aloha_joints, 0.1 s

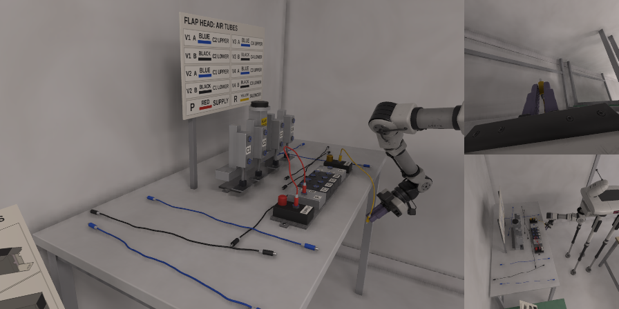R joints 15 86 137 102 122 92 4, 598 -242 710, 62 43 -66, -65 75 -12, 11. Torso joints 687. Base. Camera 454 1015 1300, 51 -81 -28, -85 -53 1
[0.263, 1.506, 2.396, 1.781, 2.133, 1.611, 0.077, 0.10, 0.687, 0.000, 0.000, 0.000]

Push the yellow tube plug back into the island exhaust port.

[0.262, 1.534, 2.373, 1.839, 2.108, 1.645, 0.055, 0.00, 0.687, 0.000, 0.000, 0.000]
